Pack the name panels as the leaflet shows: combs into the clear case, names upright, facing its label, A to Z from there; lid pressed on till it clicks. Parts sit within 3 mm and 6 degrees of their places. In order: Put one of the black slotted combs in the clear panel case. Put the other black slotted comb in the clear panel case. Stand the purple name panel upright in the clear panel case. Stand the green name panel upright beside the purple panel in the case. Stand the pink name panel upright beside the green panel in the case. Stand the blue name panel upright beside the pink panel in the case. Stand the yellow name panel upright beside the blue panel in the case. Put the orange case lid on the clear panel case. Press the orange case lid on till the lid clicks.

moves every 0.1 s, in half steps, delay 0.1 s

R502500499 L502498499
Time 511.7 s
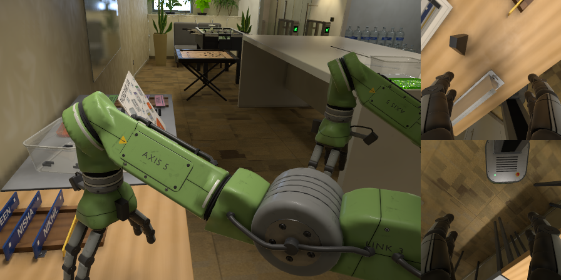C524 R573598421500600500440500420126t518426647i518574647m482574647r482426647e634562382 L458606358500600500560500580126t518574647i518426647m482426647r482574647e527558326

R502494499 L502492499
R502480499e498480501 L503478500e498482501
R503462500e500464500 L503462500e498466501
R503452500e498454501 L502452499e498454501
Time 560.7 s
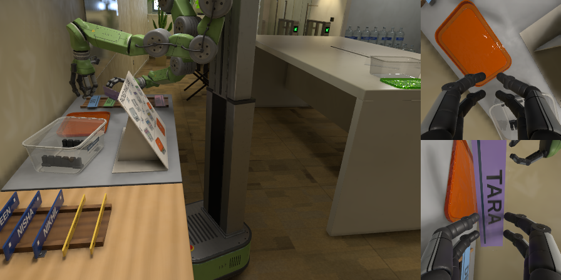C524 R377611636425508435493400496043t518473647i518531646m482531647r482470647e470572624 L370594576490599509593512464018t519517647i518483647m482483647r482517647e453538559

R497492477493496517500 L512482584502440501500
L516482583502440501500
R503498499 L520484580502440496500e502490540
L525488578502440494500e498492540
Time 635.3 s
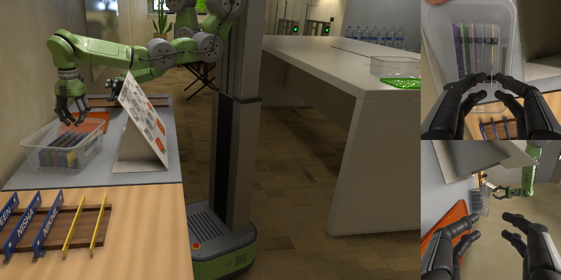C524 R383607619496500400500400500040t518472647i518528647m482527647r482472647e447571651 L384600506499600501599501490013t519514646i518485647m482486646r482515647e457545533

B500498500
B500489498
B501476496
B501464494
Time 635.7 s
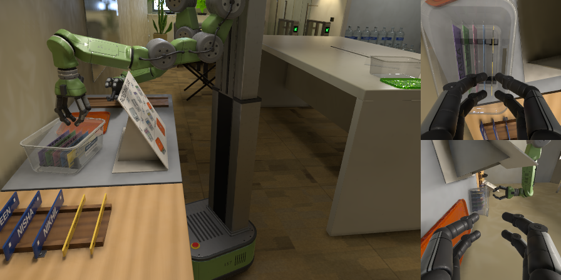C524 R382606622495501400500400499040t518472647i518528647m482527647r482472647e446571655 L383600509499600502599501489012t519514646i518486646m482486646r482515647e455545537

B502454493
B502448492
B502445492
B501448492
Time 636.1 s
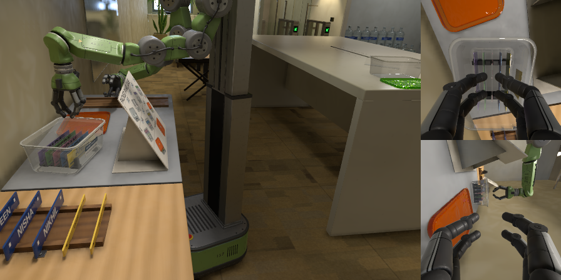C524 R371607644493500400500400500040t518472647i518528647m482527647r482472647e437571674 L369600532499600501599501487012t519514646i518486646m482486646r482515647e443545556

B501454493
B501464494
B501475496
B501488498
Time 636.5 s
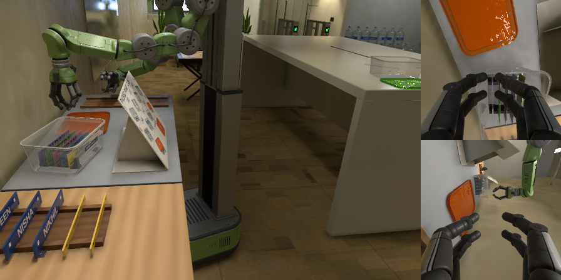C524 R364607661492500400500400500040t518472647i518528647m482527647r482472647e431571689 L361600548499600501599501486013t519514646i518486646m482486646r482515647e435545571

hold
hold
hold
hold
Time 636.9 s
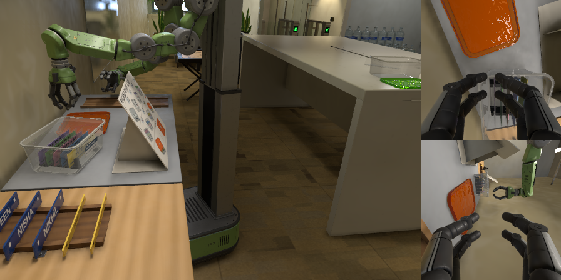C524 R364606660492501400500400499040t518472647i518528647m482527647r482472647e430571690 L361600547499600501599501486013t519514646i518486646m482486646r482515647e434545571

hold
hold
hold
hold
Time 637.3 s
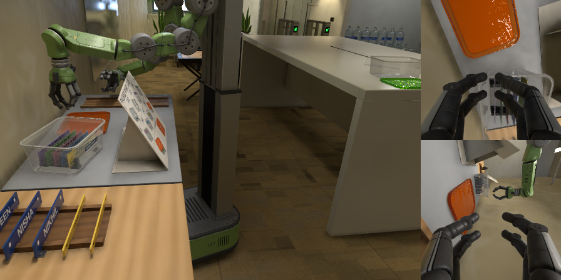C524 R364607661491500400500400500040t518472647i518528647m482527647r482472647e430571690 L360600548499600501599501485013t519514646i518486646m482486646r482515647e434545572

hold
R503496497 L506504519500498500500t500503500i500497500m500497500r500502500
R501496498 L506510547500496500500t500507500i500493500m500493500r500506500
L508518580499492497500
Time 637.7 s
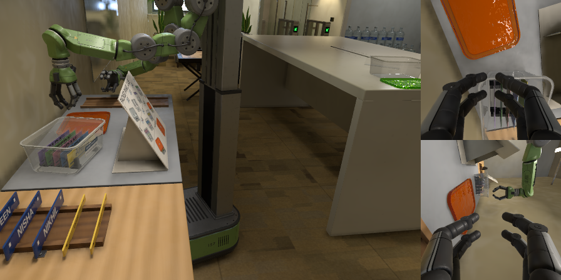C524 R364606660491500400500400500040t518472647i518528647m482527647r482472647e430571690 L361601552499600501599501487018t519517646i518483646m482483646r482517647e435546574

L512524599499490497500
L517530609499488497500
L519530608499488497500
L524528607499486497500
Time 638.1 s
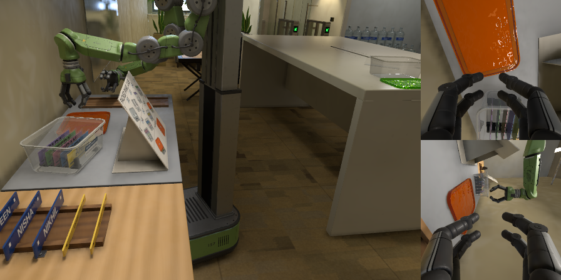C524 R364606661492500400500400500040t518472647i518528647m482527647r482472647e430571690 L363607574501600499600499495026t519521646i518479646m482479646r482521647e439550584

L527528604501486498500
L531530604501488498500
L534530603502488501500
L536532601502486501500
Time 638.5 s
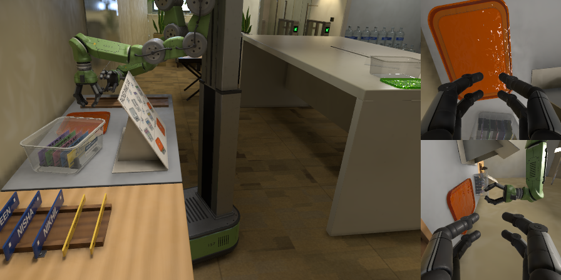C524 R364606660492500400500400500040t518472647i518528647m482527647r482472647e430571690 L368613595502600499600498504026t519521646i518479646m482479646r482521647e444553593

L540536598502484501500e531524531
L544544594501482503500
L543548585503482503500
L531548554503486503500
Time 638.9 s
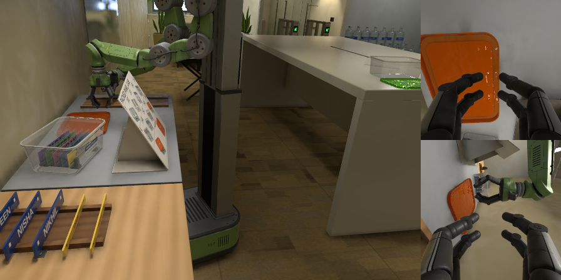C524 R364606661492500400500400500040t518472647i518528647m482527647r482472647e430572690 L376622615501600499599499517026t519521646i518479646m482479646r482521647e451558599

L516546525
L506536507
L502524501
L503512499
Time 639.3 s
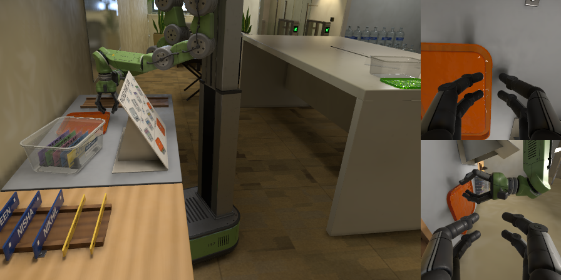C524 R364606660492500400500400500040t518472647i518528647m482527647r482472647e430572690 L378630619500600500598500520026t519521646i518479646m482479646r482521647e452560600

hold
hold
hold
L504510500
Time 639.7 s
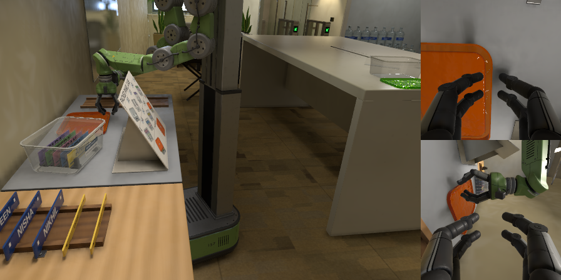C524 R364606661492500400500400500040t518472647i518528647m482527647r482472647e430572690 L378630619500600500598500519026t519521646i518479646m482479646r482521647e453561600

L504520500
L504522500
L502518501
L502512501
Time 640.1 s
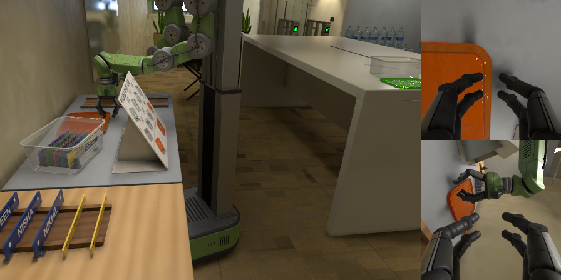C524 R364606660491500400500400500040t518472647i518528647m482527647r482472647e430572690 L378634619500600501598500519026t519521646i518479646m482479646r482521647e453562600

L503506499
hold
L503502499
L503500499
L503500499500498500500t500496500i500504500m500504500r500495499
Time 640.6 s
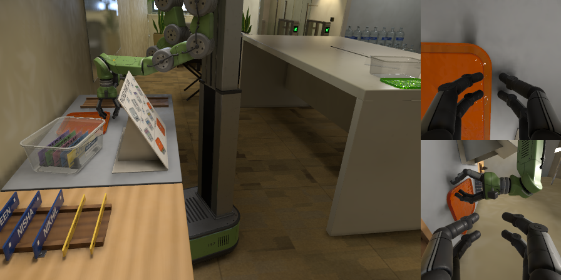C524 R364606660492500400500400500040t518472647i518528647m482527647r482472647e430572690 L378635619500600500598500519026t519521646i518479646m482479646r482521647e453562600

Lr500495500
Lt500496500i500504500r500495500
Lt500496500i500504500m500504500r500495500
Lt500496500i500504500m500504500r500495500
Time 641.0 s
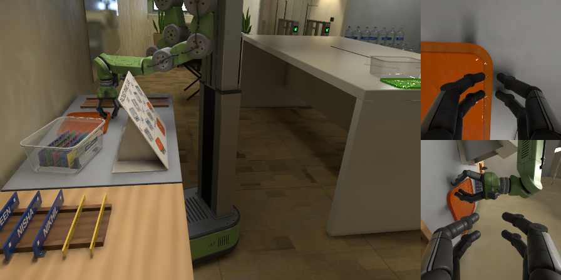C524 R364606661492500400500400500040t518472647i518528647m482527647r482472647e430572690 L378635619500600500598500520017t519516646i518483646m482483646r482515647e452562600

Lt500496500i500504500m500504500r500495500
Lt500496500i500504500m500504500r500495500
Lt500496500i500504500m500504500r500495500
Lt500496500i500504500m500504500r500495500
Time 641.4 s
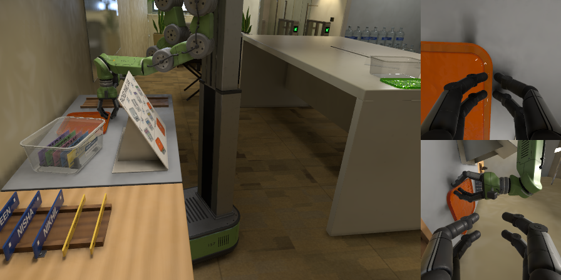C524 R364606660492500400500400500040t518472647i518528647m482527647r482472647e430572690 L378636619500600500598500520007t519511646i518488646m482487646r482509647e453562600

Lt500496500i500504500m500504500r500495500
Lt500496500i500504500m500504500
Lt500496500i500502500m500505500r500499499
L503494499t500495498i500509496m500509496r500489495
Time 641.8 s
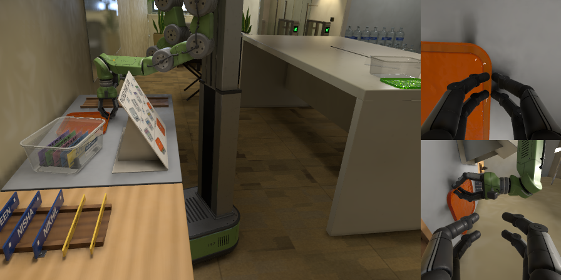C524 R364606661492500400500400500040t518472647i518528647m482527647r482472647e430572690 L378636619500600500598500520001t519507647i518490647m482490647r482507647e452562600

L503484499t500482490i500528484m500527484r500470482
L503470499t500471479i500541468m500541468r500457466
L503460499t500469477i500544464m500544464r500455461
L503462499r500456462
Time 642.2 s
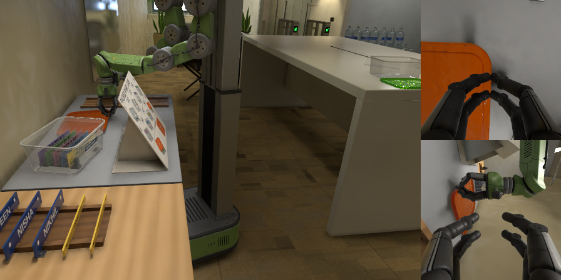C524 R364606660492500400500400500040t518472647i518528647m482527647r482472647e430572690 L378631619500600500598500520000t519505645i518492645m482492646r482504646e453561600

L502470501t499471479
L503480499r500457463
hold
L503496499
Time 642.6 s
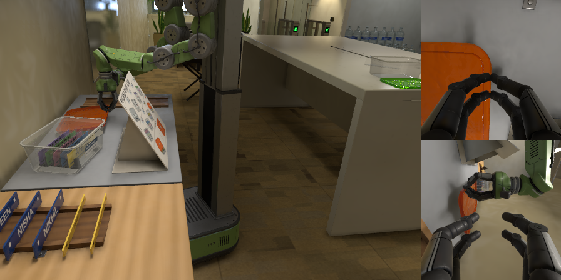C524 R364606661492500400500400500040t518472647i518528647m482527647r482472647e430572690 L378626619500600501598500520000t518504645i518492645m482492646r482504646e453559600

hold
hold
R504498500499500502500 L507482509499506504500
L514464520498512506500
L524444533497518507500
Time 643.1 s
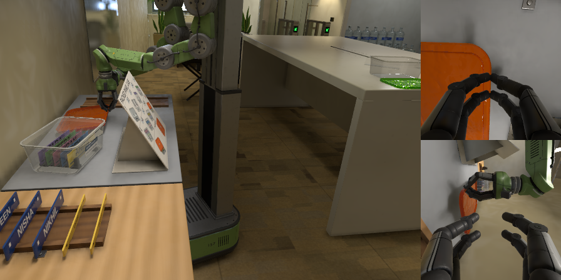C524 R364606660492500400500400500040t518472647i518528647m482527647r482472647e430572690 L379624620499600500598501518000t518504645i518492645m482492646r482504646e455559600

R504498500 L531432542497522507500
L536424546496526509500
L534424545496526509500e527490508
L530436535500522506500
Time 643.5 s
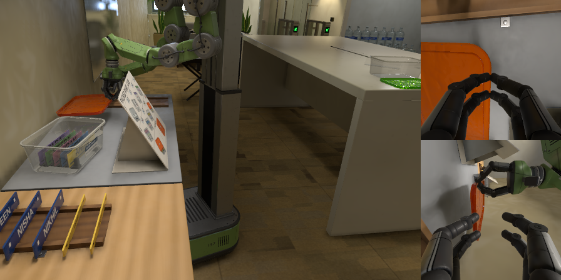C524 R364606661492500400500400500040t518472647i518528647m482527647r482472647e430572690 L385610629492600499600508501000t518504645i518492645m482492646r482504646e462557602

L522454526499516504500
L512476513499510502500
R503500499 L505492504
L503498499
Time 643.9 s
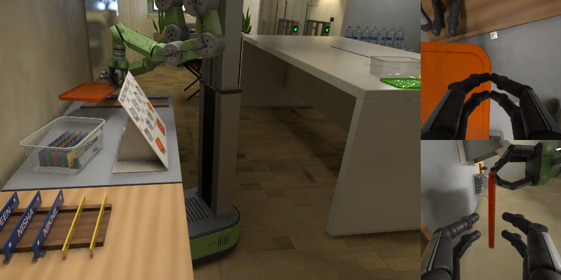C524 R364606661492500400500400500040t518472647i518528647m482527647r482472647e430572690 L388603633489599499599511491000t518504645i518492645m482492646r482504646e463555602

hold
R503498497
R501500479499500497500 Lt500472480m500544463r500457464
R500502461500500496500
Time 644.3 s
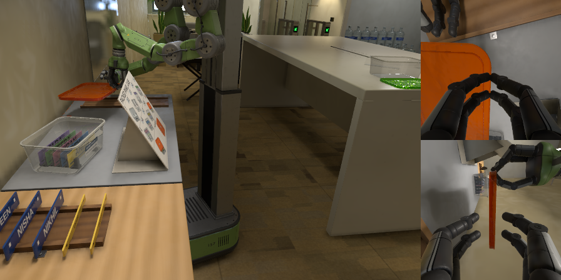C524 R364606660491500400500400500040t518472647i518528647m482527647r482472647e430572689 L388603633489599499599510491000t518504645i518492645m482492646r482504646e463555602

R500502455
R498500459
R501498475500502500500
hold
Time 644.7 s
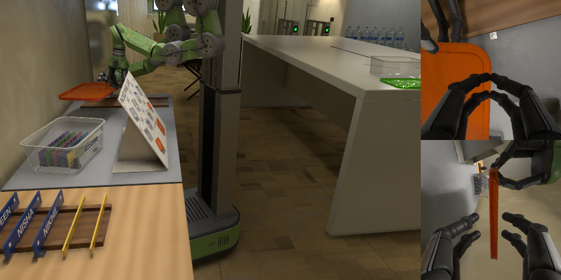C524 R363607652492500400498400500040t518472647i518528647m482527647r482472647e433573686 L388603633490599499599510491000t518504645i518492645m482492646r482504646e463555602

hold
Rt500504500i500497500m500497500r500503500
Rt500506500i500495500m500495500r500505500
Rt500506500i500495500m500495500r500505500
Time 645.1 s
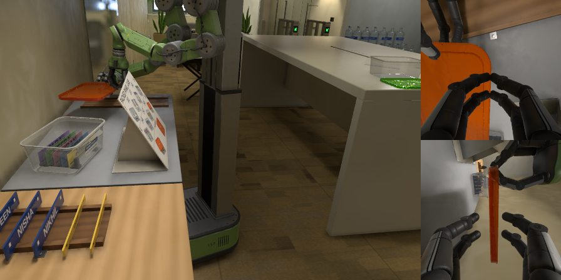C524 R364607651491500400498400500036t518474647i518527647m482526647r482473647e433573686 L388603633490599499599510491000t518504645i518492645m482492646r482504646e463555602

Rt500506500i500495500m500495500r500505500
Rt500506500i500495500m500495500r500505500
Rt500506500i500495500m500495500r500505500
Rt500506500i500495500m500495500r500505500
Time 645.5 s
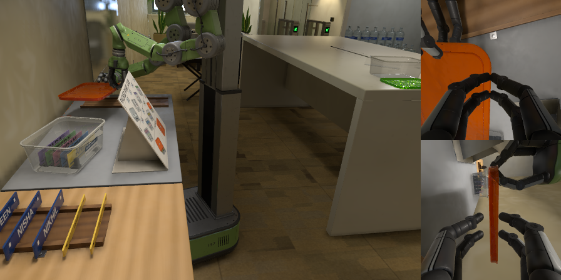C524 R364607651491500400498400500022t518482647i518520647m482520647r482480647e433573686 L388603633490599499599510491000t518504645i518492645m482492646r482504646e463555602

Rt500506500i500495500m500495500r500505500
Rt500506500i500495500m500495500r500505500
Rt500506500i500494500m500495500r500505500
Rt500506500i500494500m500495500r500505500
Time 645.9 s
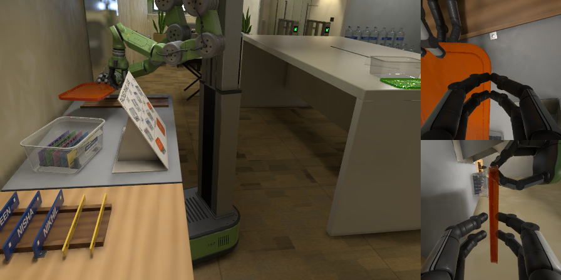C524 R364607651491500400498400500009t519490647i518515647m482514647r482485647e433573686 L388603633490599499599510491000t518504645i518492645m482492646r482504646e463555602

Rt500505500i500494500m500495500r500505500
Rt500501500i500494500m500495500r500505500
Ri500499499m500499500r500505500 Lt500472480i499544464m499544462r499457465
Rt500501499r500506500
